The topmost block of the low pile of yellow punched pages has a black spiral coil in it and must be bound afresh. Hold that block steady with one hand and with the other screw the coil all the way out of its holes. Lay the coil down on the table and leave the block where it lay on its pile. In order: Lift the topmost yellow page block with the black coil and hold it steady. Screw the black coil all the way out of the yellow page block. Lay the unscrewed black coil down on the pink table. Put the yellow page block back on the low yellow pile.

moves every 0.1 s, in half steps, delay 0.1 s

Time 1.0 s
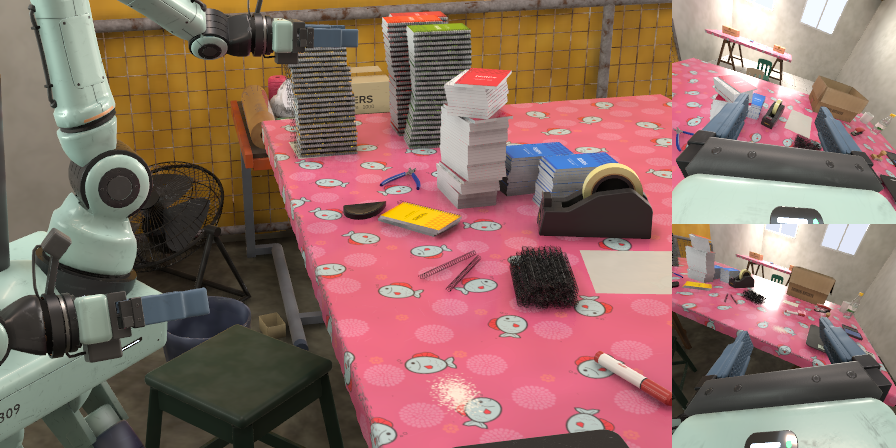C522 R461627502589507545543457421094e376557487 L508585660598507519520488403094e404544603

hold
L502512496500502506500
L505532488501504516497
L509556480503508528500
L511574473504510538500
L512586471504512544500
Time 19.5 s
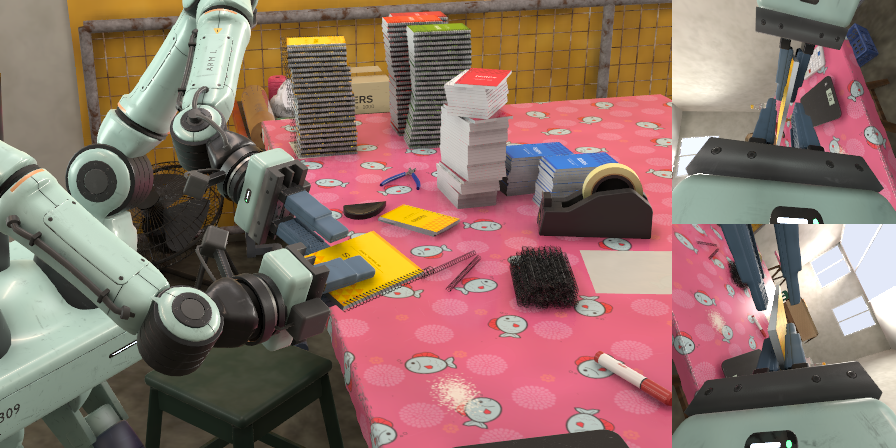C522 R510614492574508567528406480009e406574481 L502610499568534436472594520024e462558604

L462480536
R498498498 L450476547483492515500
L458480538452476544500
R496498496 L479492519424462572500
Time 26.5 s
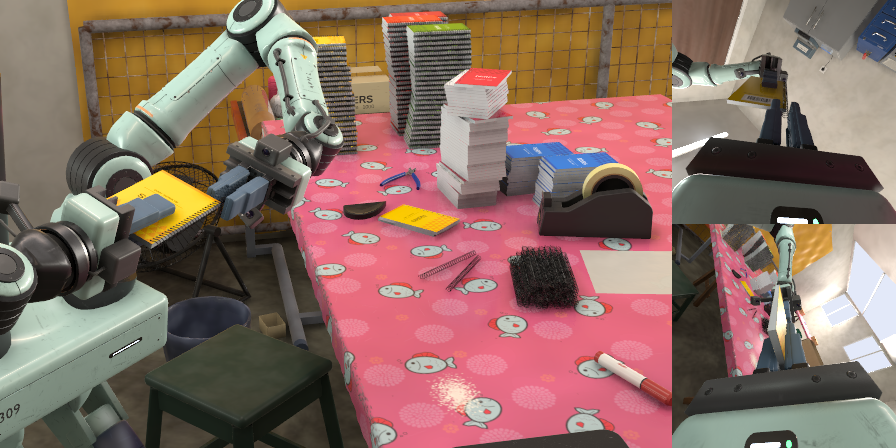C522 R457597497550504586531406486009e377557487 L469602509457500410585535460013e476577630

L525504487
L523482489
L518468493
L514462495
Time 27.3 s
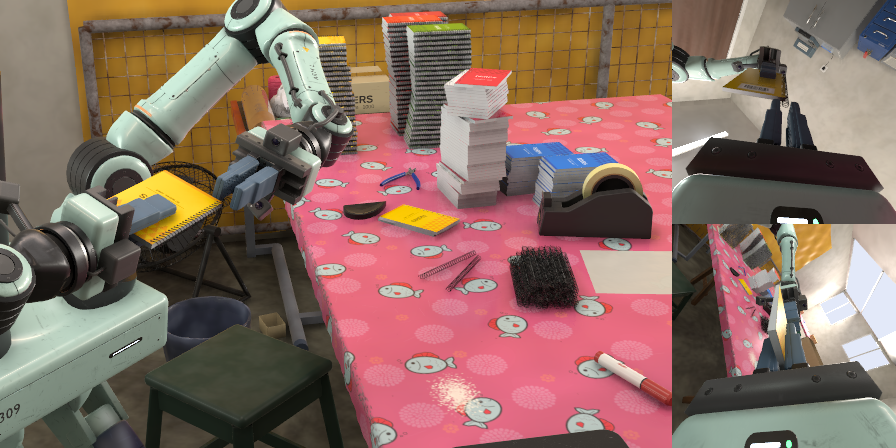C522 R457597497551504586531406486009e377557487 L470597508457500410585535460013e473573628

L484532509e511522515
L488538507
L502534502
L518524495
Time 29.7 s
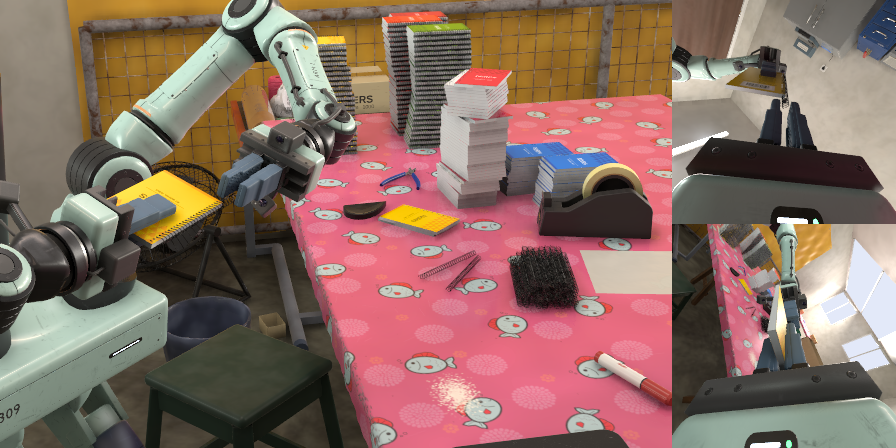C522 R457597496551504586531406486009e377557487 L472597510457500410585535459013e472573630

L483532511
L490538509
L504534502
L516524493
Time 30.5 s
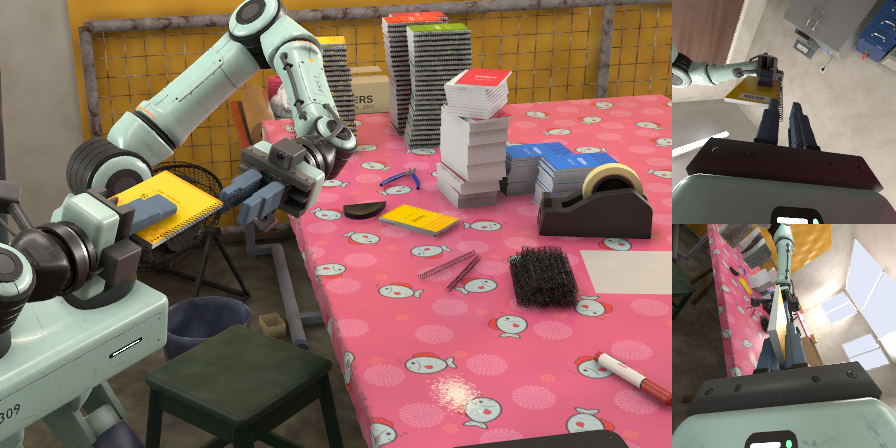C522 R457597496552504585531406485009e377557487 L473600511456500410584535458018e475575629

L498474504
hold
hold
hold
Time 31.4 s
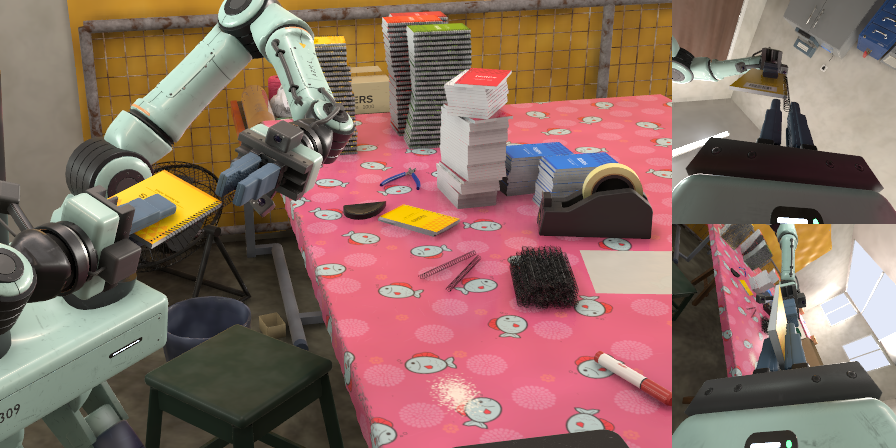C522 R457597497551504586531406485009e377557487 L472597511457500410585534460013e471572630

L488528509
L492536508
L504532500
L516524493
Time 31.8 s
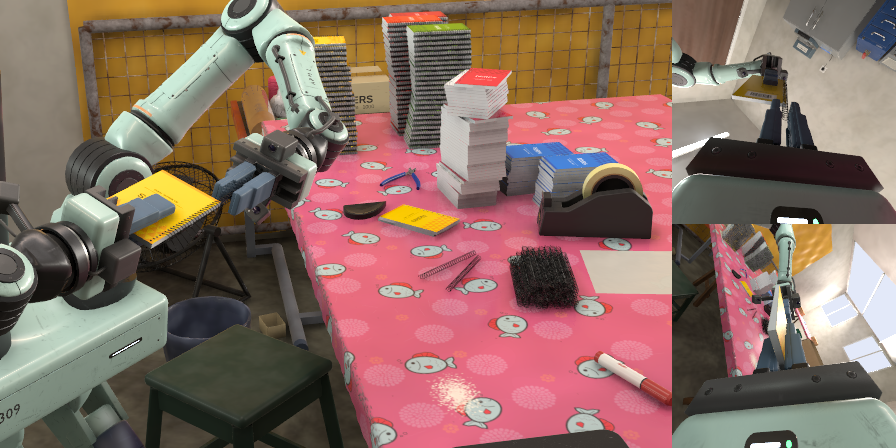C522 R457597496551504586531406486009e377557487 L471602512457500410585534459013e473575632

L525502489
L524484491
L520468495
L516462499
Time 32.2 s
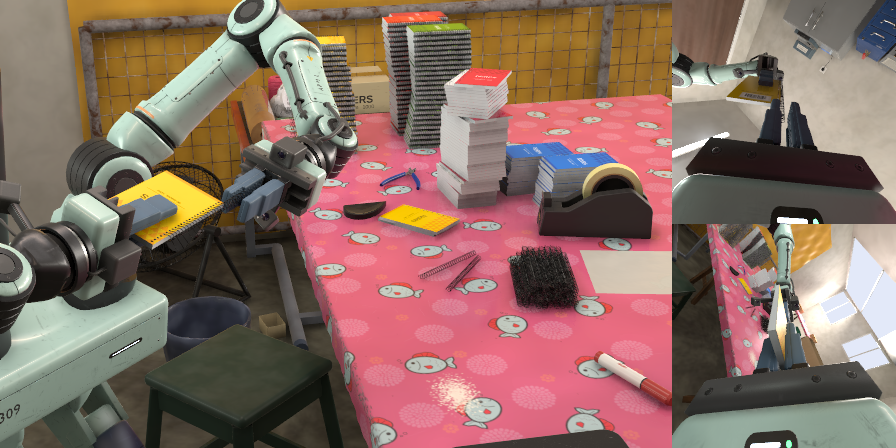C522 R457597496552504585531406485009e376557487 L474601511456500410584534459013e474575630

L500466504
L485476511
L477498515
L477518515e499508518
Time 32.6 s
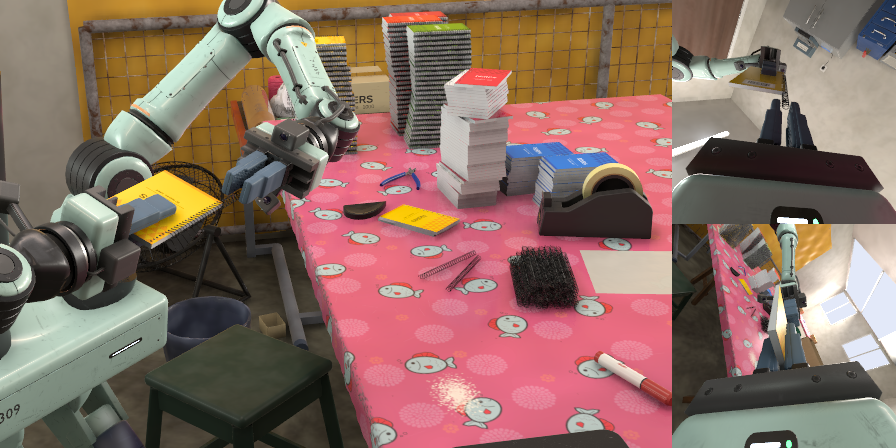C522 R457597497551504586531406486009e377557487 L473597513457500410585534459013e470571630

L483532511
L490538509
L504534500
L518524493
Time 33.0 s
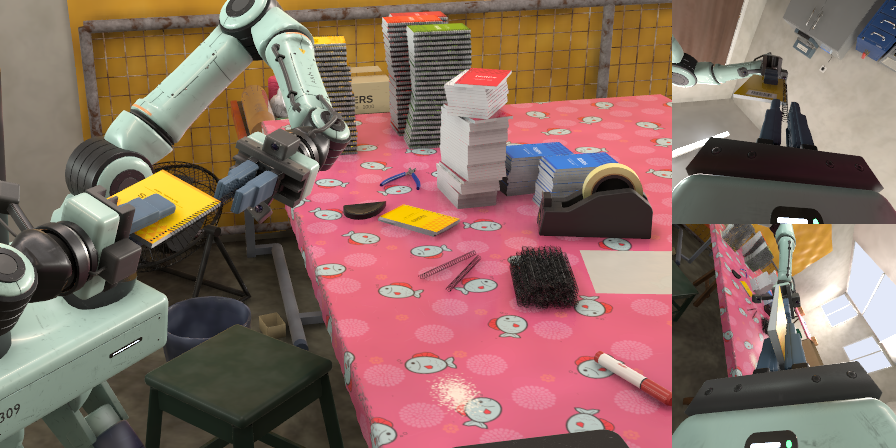C522 R457597497550504586531406486009e377557487 L471602514457500410585534459013e472574632

L525502489
L524482491
L520468495
L516462497
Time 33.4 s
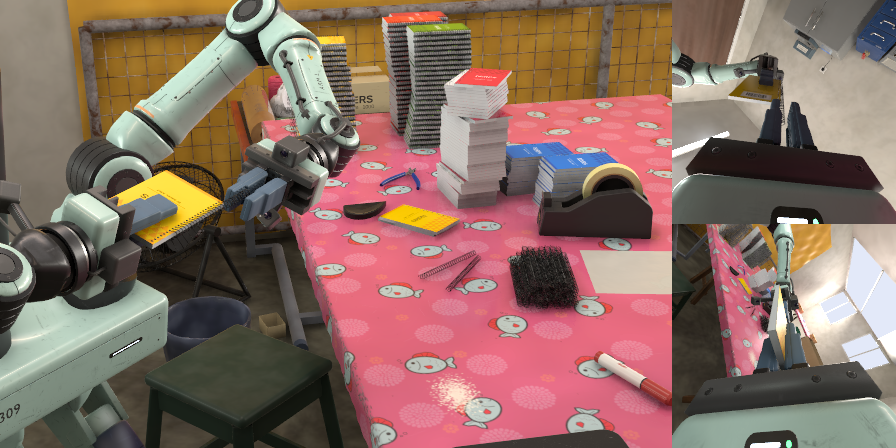C522 R457597496552504585531406485009e376557487 L475601513456500410584534459013e473574630

L500466504
L485476511
L477496515e483492517
L477516513
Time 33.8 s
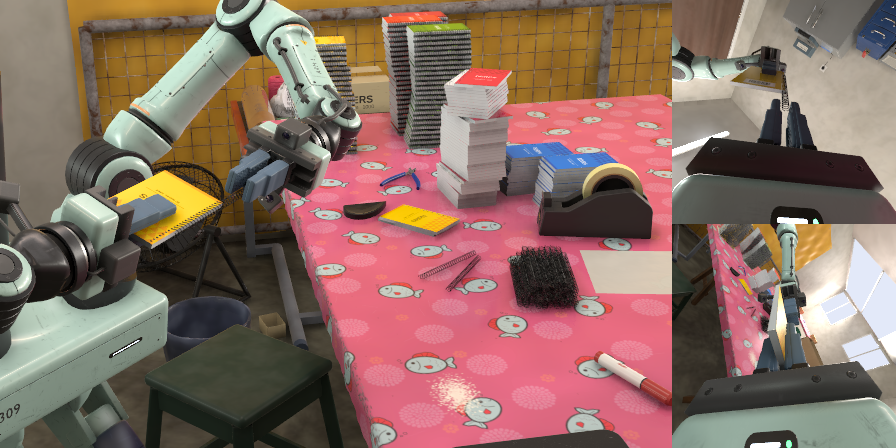C522 R457597497551504586531406486009e377557487 L473597514457500410585534459013e470571631

L483532511
L488538509
L502534502
L518524493
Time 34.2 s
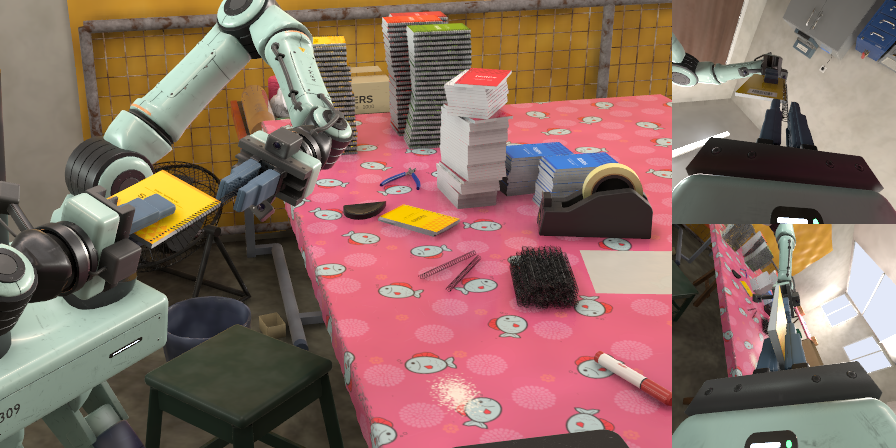C522 R457597497550504586531406486009e377557487 L472602515457500410585534459013e471574633

L527502489
L526482491
L520468495
L514462497
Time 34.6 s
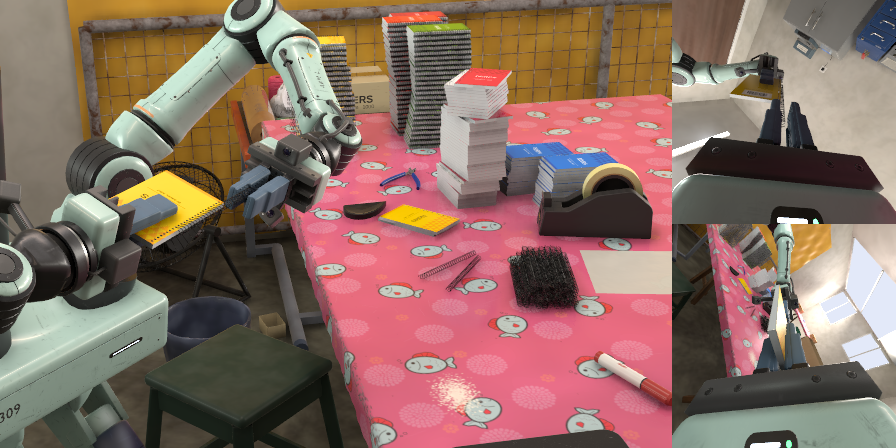C522 R457597496552504585531406485009e376557487 L475601514456500410584534459013e473574631

L500468504
L485476511e475482511
L477498515
L479516513
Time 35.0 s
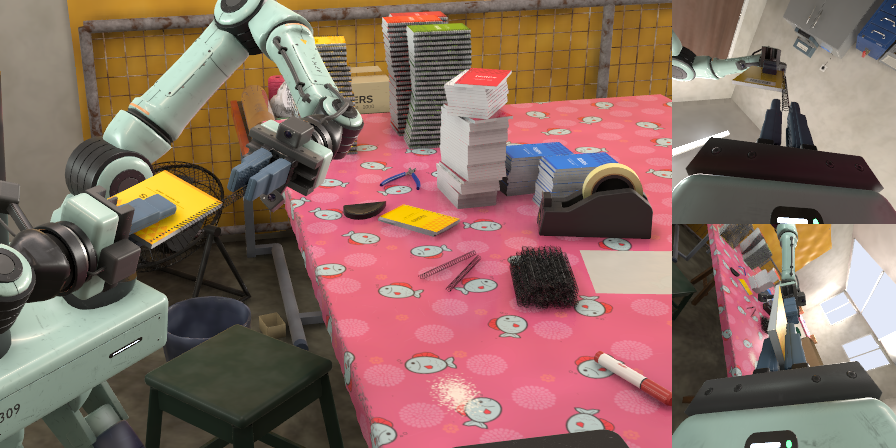C522 R457597496551504586531406486009e377557487 L474597515457500410585534459013e469571631

L483532511
L488536507
L502534502
L518524493
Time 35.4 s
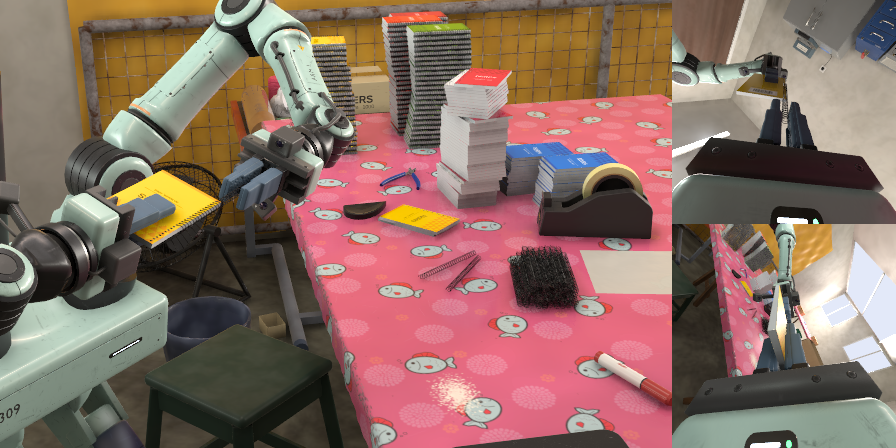C522 R457597497550504586531406486009e377557487 L472602517457500410585534459013e470573633

L527504489
L524482491500500500505
L512468499
L502464504
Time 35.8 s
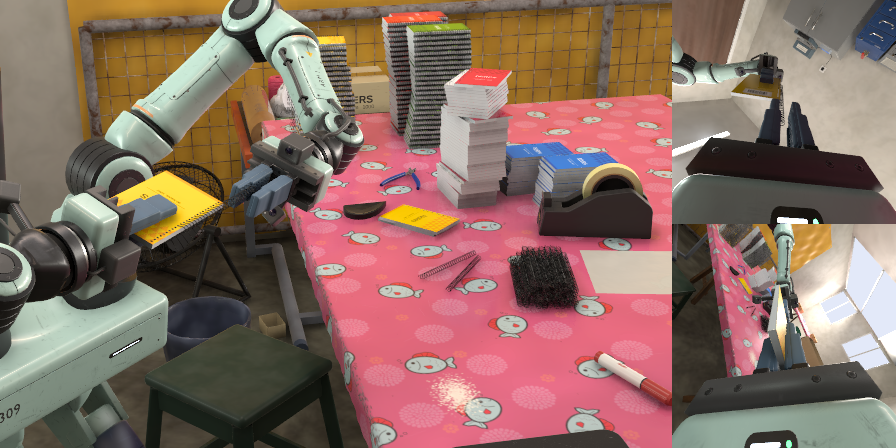C522 R457597496552504585531406485009e376557487 L476601515456500410585534459018e472573631

L498474504
hold
hold
hold
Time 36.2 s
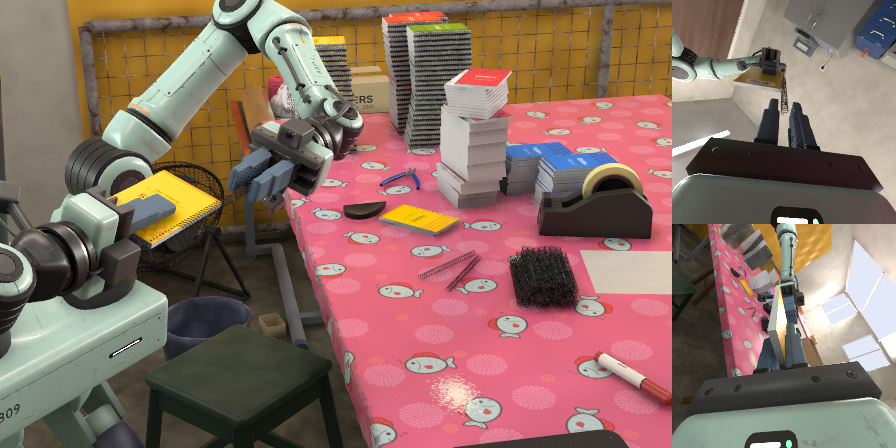C522 R457597496551504586531406486009e377557487 L476597516457500410585534459018e469571631

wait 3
L496496508500500500495
L493496516
L491504518e491500516
L489516515
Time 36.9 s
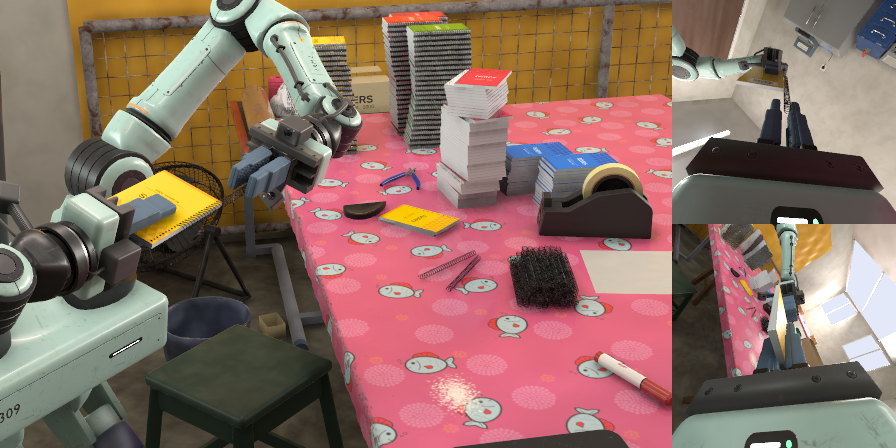C522 R457597497551504586531406486009e377557487 L475597518457500410585534459013e468570632

L489528511
L492534510
L504534502
L518524493
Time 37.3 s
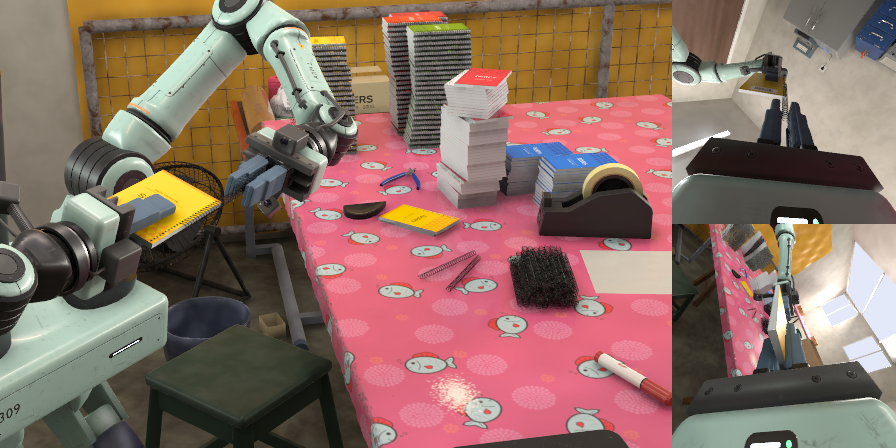C522 R457597496551504586531406486009e377557487 L474602519457500410585534459013e469572634

L527502489500502500500
L526482491
L520466495
L514462499
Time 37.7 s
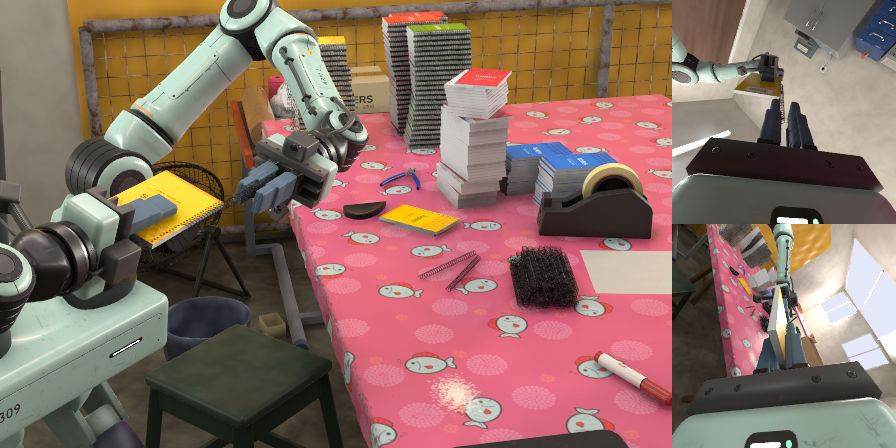C522 R457597496552504585531406485009e376557487 L478600518456500410584534458013e471573632

L500466506
L485478511e473482511
L477498515e481492517
L477518515
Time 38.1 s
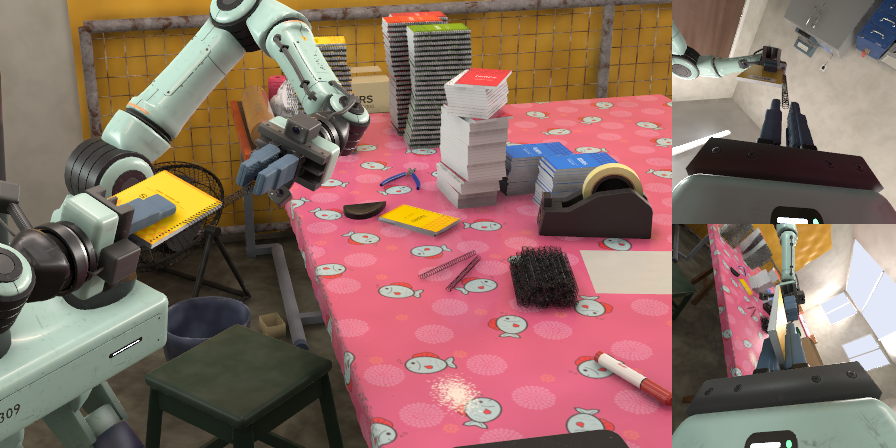C522 R457597496551504586531406486009e377557487 L476597519456500410584534459013e467570633

L483532513
L490538509
L504534500
L518522493
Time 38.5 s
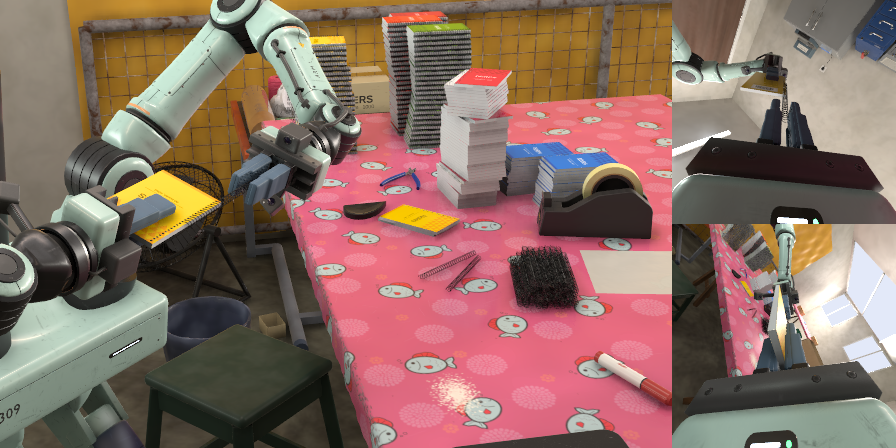C522 R457597496551504586531406486009e377557487 L475602521456500410584534459013e469572635

L527502489
L524482491
L520468495
L514462499
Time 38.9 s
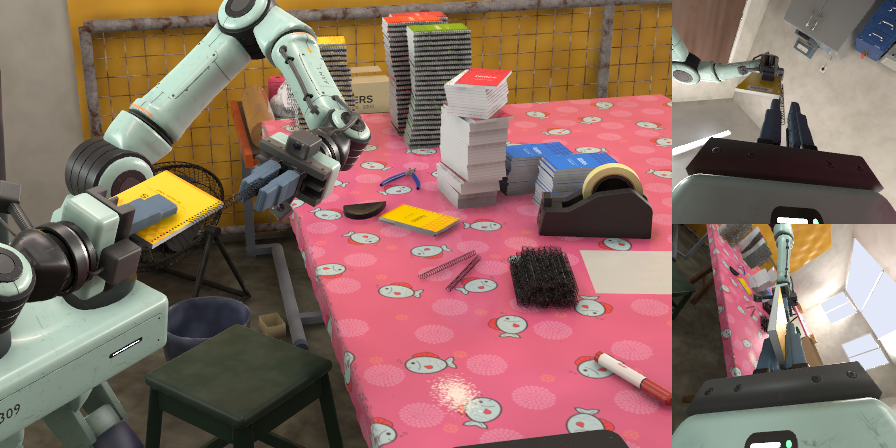C522 R457597496552504585531406485009e376557487 L478601519456500410584534458013e470573633

L500466504
L485476511e473480511
L477498515
L479518515
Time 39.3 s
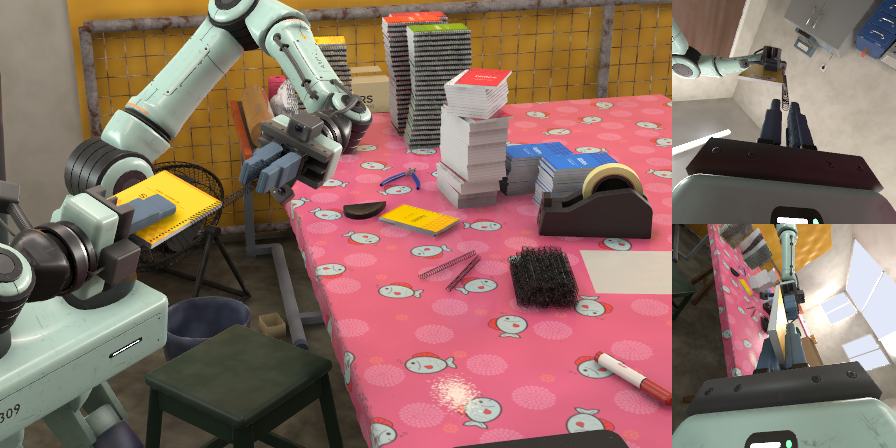C522 R457597496551504586531406486009e377557487 L477596521456500410584534459013e467569633

L483534513
L490538509
L504534500
L518524493
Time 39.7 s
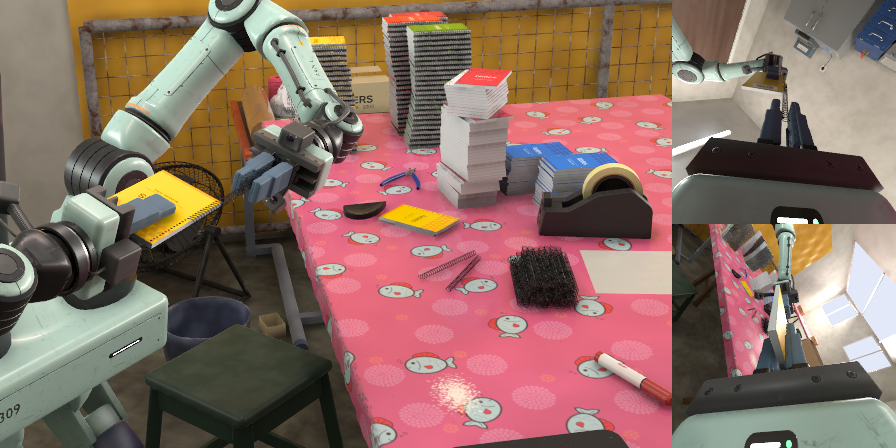C522 R457597497551504586531406486009e377557487 L476602522456500410584534459013e468571635

L527502489
L524482491
L520466495
L514462499
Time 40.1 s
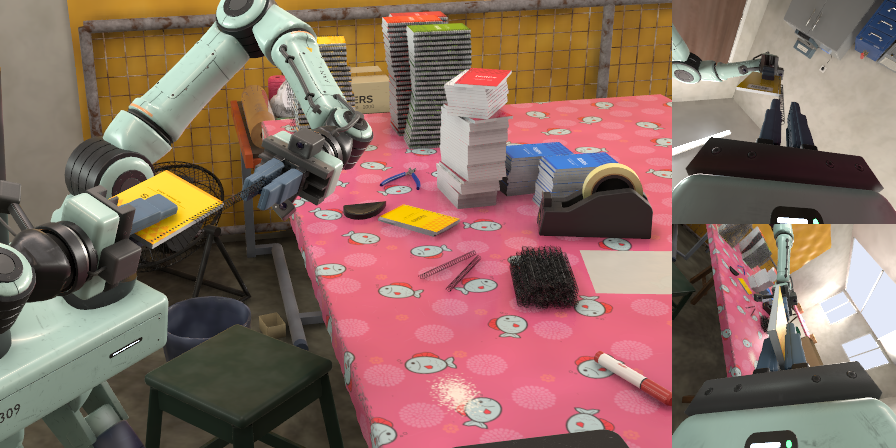C522 R457597496552504585531406485009e376557487 L479600521456500410584534458013e470572633

L500466504e480482501
L485476511
L477498515
L477518515
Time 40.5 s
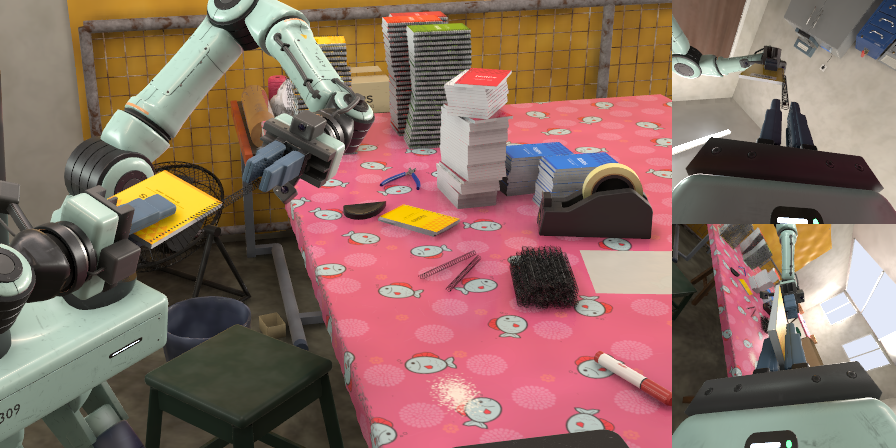C522 R457597496551504586531406486009e377557487 L478596522456500410584534459013e466569634

L483534513
L490538509
L504534502
L518524493
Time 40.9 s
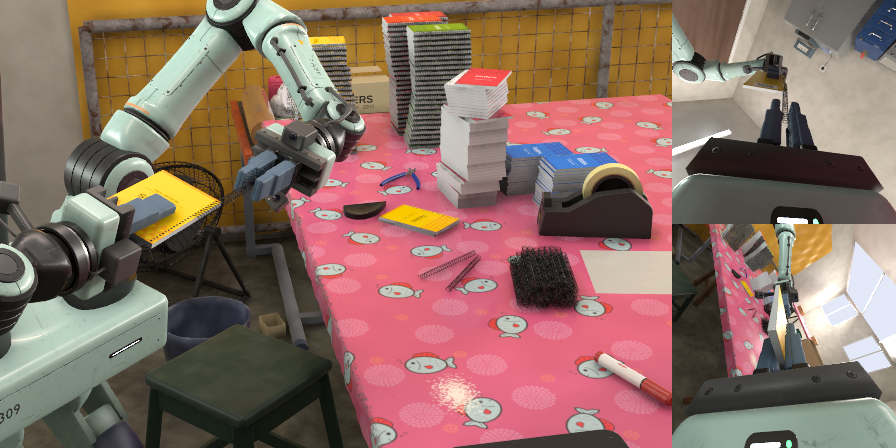C522 R457597497550504586531406486009e377557487 L476602524456500410584534459013e467571635

L525502489
L524482491500500500505
L512468499
L502464504
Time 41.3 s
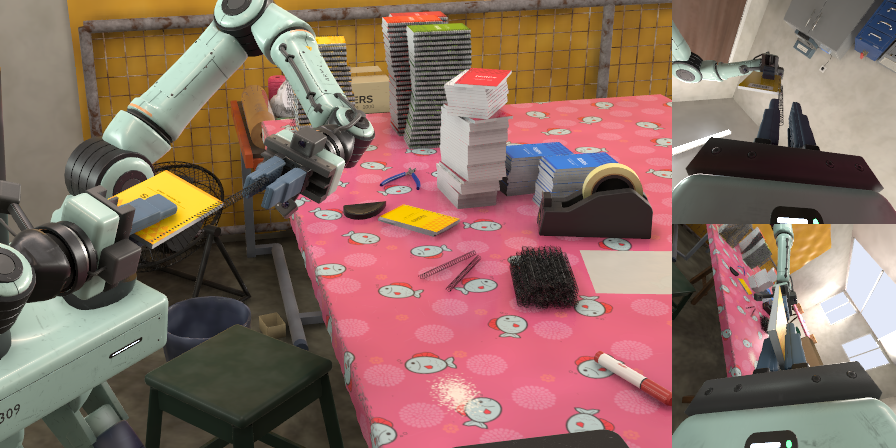C522 R457597496552504585531406485009e376557487 L480601523456500410584534458018e469572634

L498474506
hold
hold
hold
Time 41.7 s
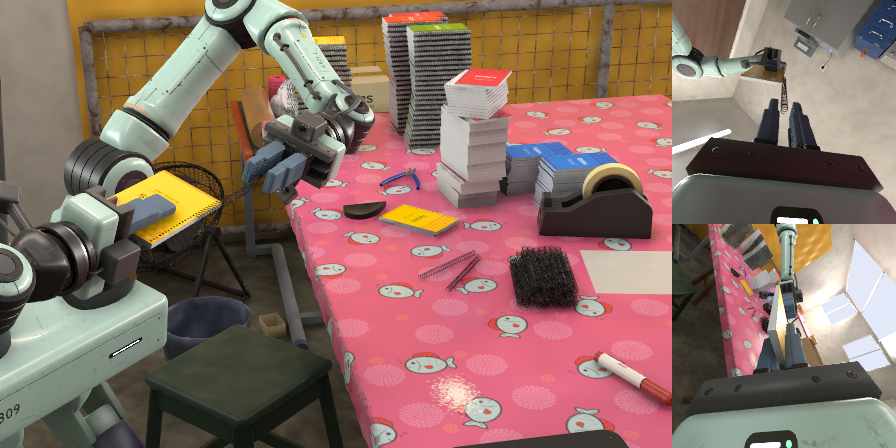C522 R457597496551504586531406486009e377557487 L479597523456500410584534458018e466569633

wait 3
L496496506500500500495
L491494514e487494511
L489502515
L489516513
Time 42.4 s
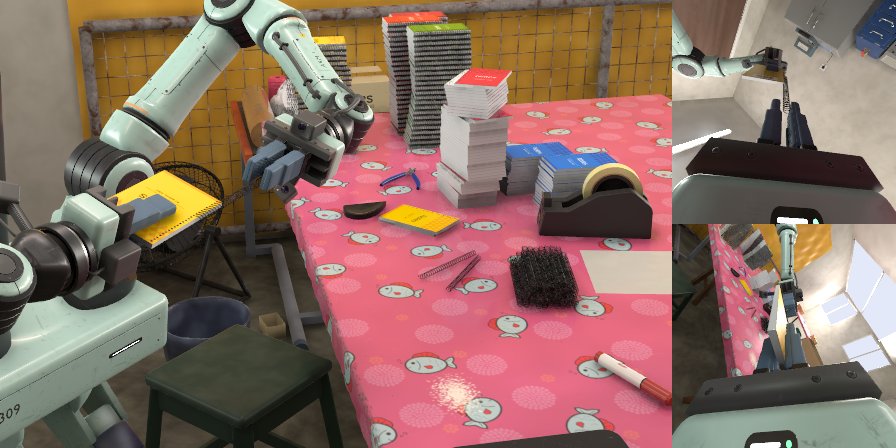C522 R457597497551504586531406485009e377557487 L479597524456500410584534459013e465568634

L489530511
L492536510
L504532502
L520522493
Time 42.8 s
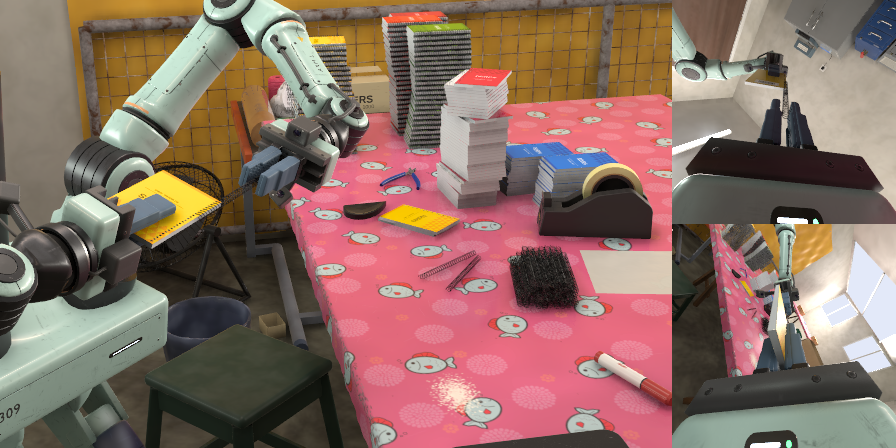C522 R457597497550504586531406486009e377557487 L477602526456500410584534459013e466570636

L527502489
L526482491
L520468497
L514462499
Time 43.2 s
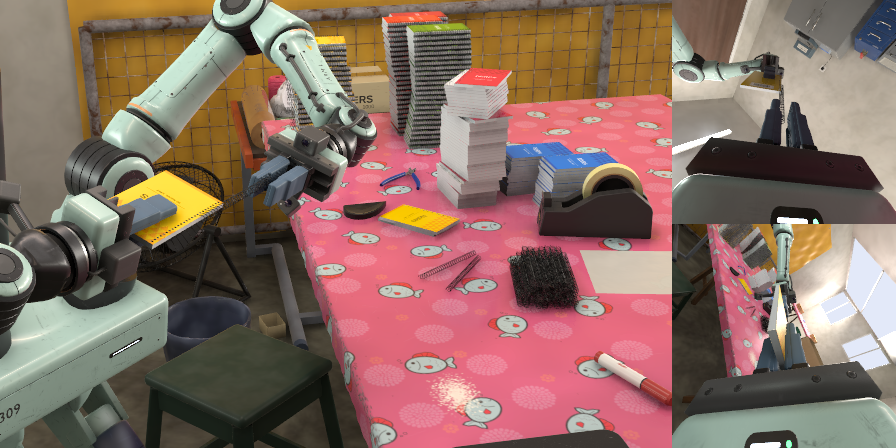C522 R457597496552504585531406485009e376557487 L481601525456500410584534458013e468571634

L500466506e478480501
L483476511
L475498515
L477518513
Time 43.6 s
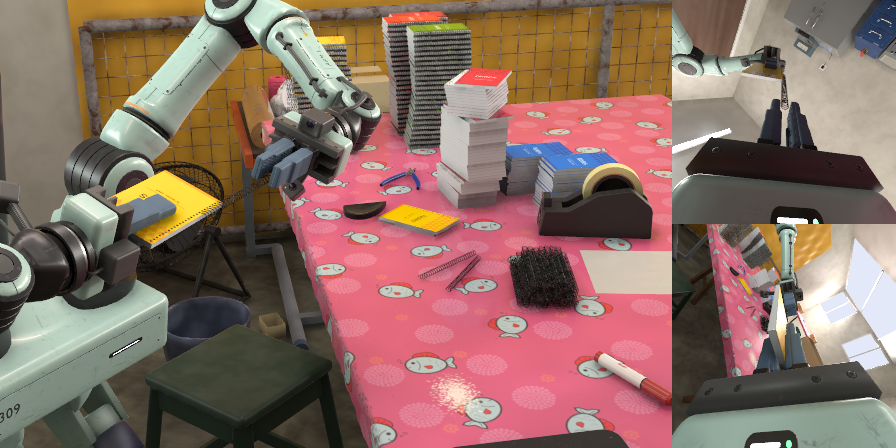C522 R457597496551504586531406485009e377557487 L480596526456500410584534459013e464568635

L483534511
L490538509
L504534502
L520524493
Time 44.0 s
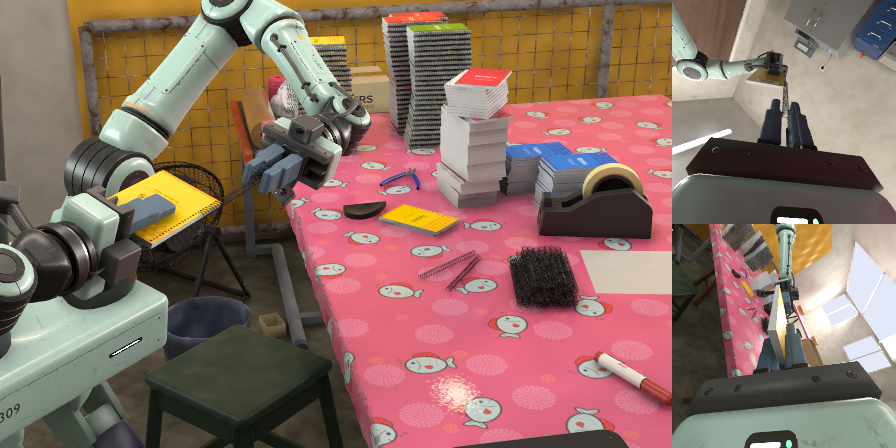C522 R457597497550504586531406486009e377557487 L478601528456500410584534459013e465570636

L527502489
L526482491
L520466497
L514462499
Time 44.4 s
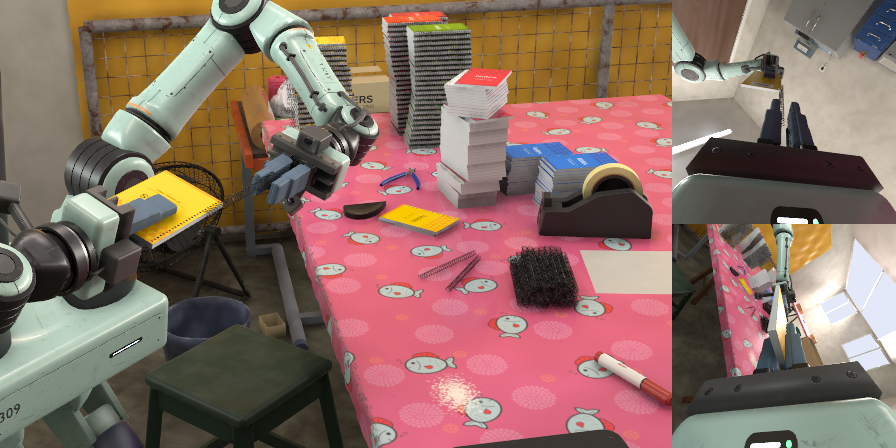C522 R457597496552504585531406485009e376557487 L481602526456500410584534458013e467571635

L500466506e478482501
L483478511
L475498515
L477518515
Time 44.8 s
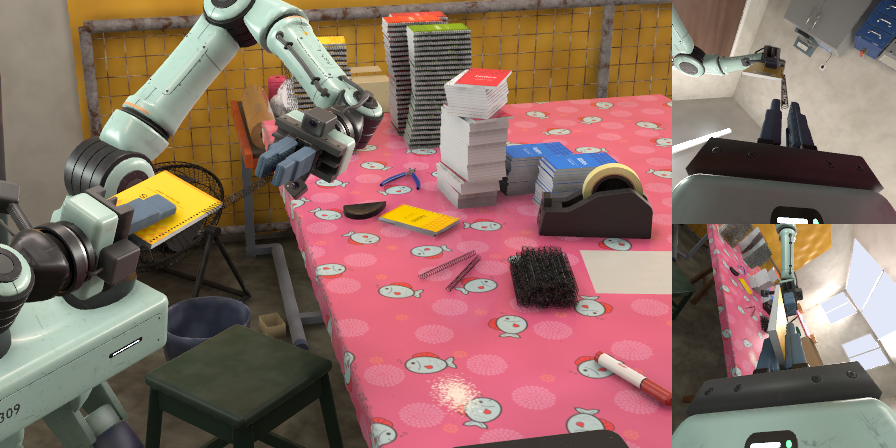C522 R457597496551504586531406485009e377557487 L481597528456500410584534459013e464568635

L483532511
L490538509
L504534502
L518524493
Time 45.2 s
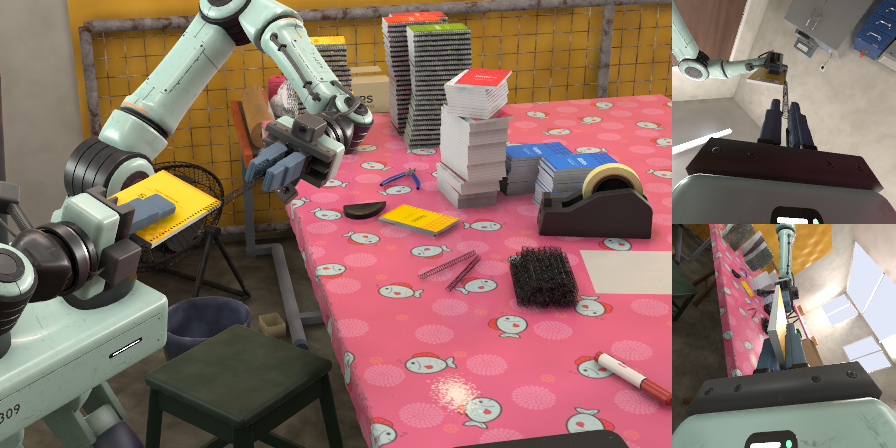C522 R457597497550504586531406486009e377557487 L479602529456500410584534459013e464570637

L527502489
L526482491
L520468495
L514462499
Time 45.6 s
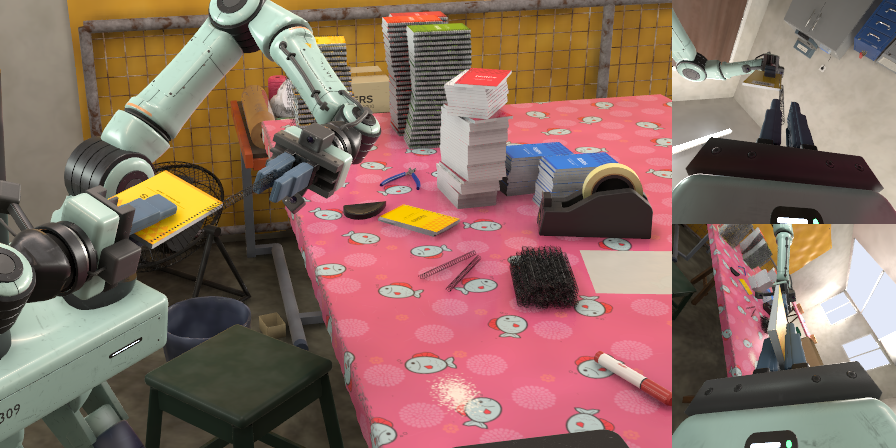C522 R457597496552504585531406485009e376557487 L482602528456500410584534458013e467570635

L500466506
L483476511e472478507
L475498515
L477518515
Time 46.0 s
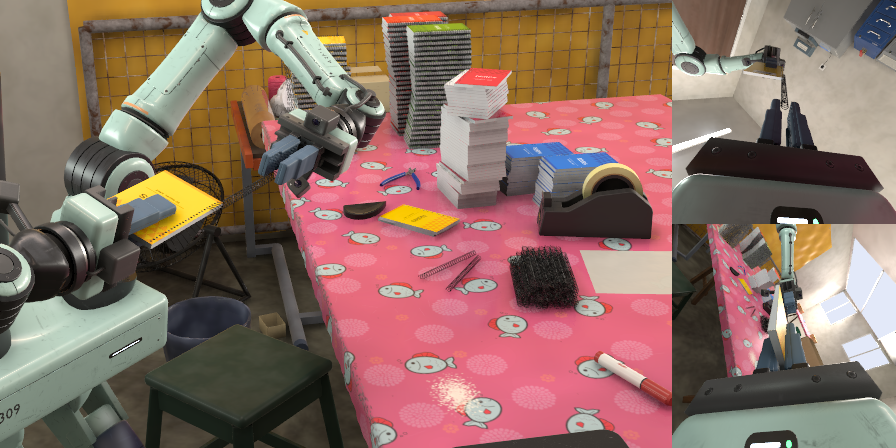C522 R457597496551504586531406485009e377557487 L482596529456500410584534459013e463567635

L483532513
L490538509
L504534500
L518524493
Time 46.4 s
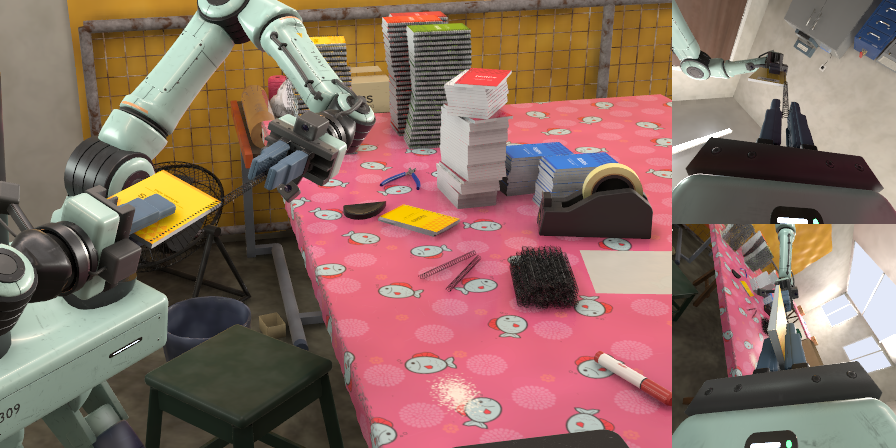C522 R457597497550504586531406486009e377557487 L480602531456500410584534459013e464569637

L527502489
L524482493502500500505
L512468499
L502464504
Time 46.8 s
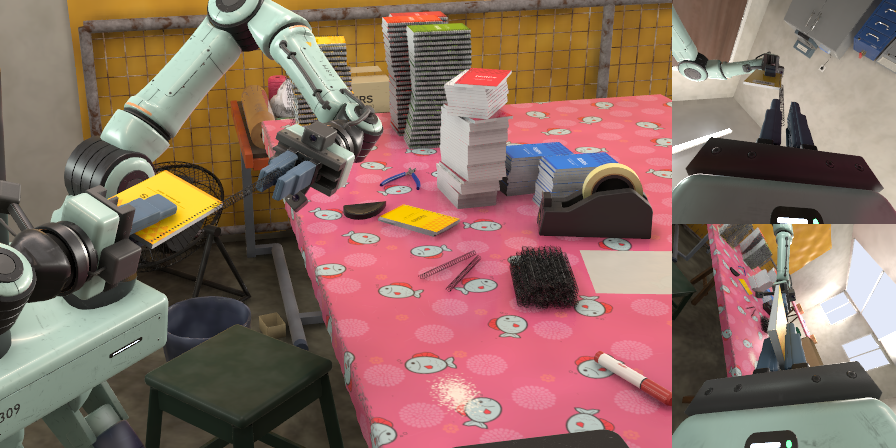C522 R457597496552504585531406485009e376557487 L483601530456500410584534458013e466570635

L498474504
hold
hold
hold
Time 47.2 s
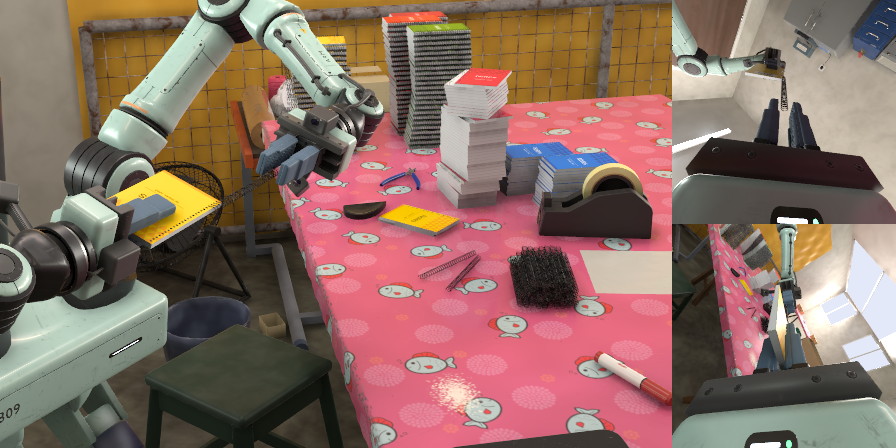C522 R457597496551504586531406486009e377557487 L483598530456500410584534459018e463567634

hold
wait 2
L494496504498500500495
L488494507
L485502511
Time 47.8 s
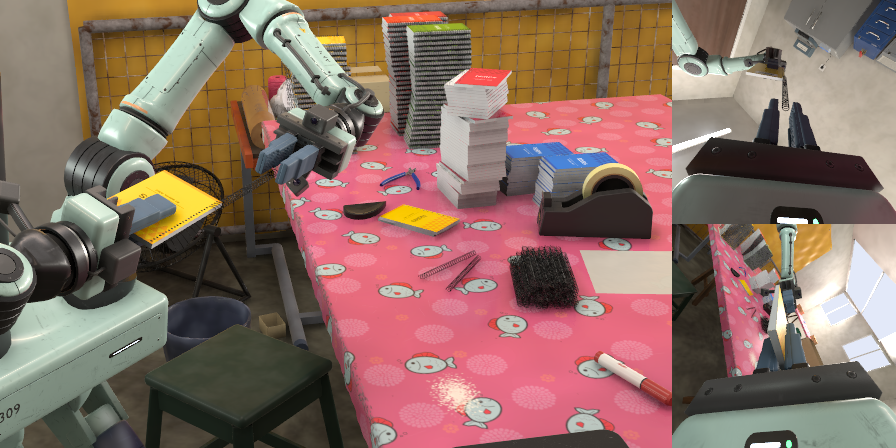C522 R457597496551504586531406485009e377557487 L482597531456500410584534459013e463567635

L487516511500500500500e495504512
L490528509e503512514
L492536508e511518515
L506532500
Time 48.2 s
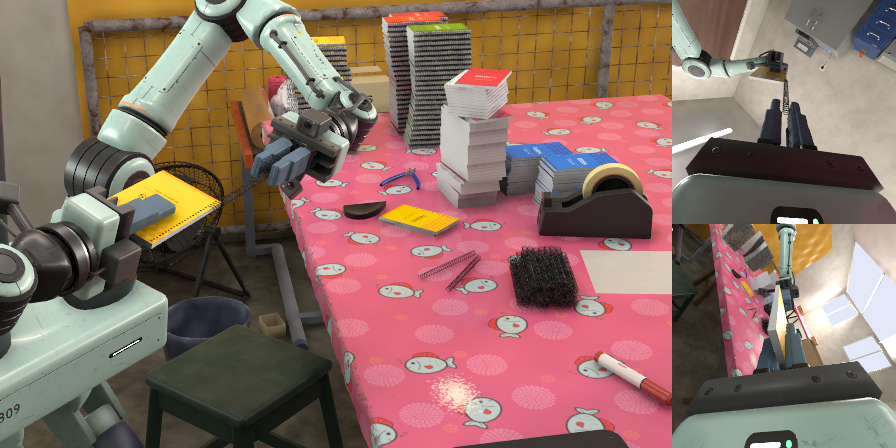C522 R457597497550504586531406486009e377557487 L480600532456500410584534459013e462568637

L518524493
L527502489
L524482493
L520466495
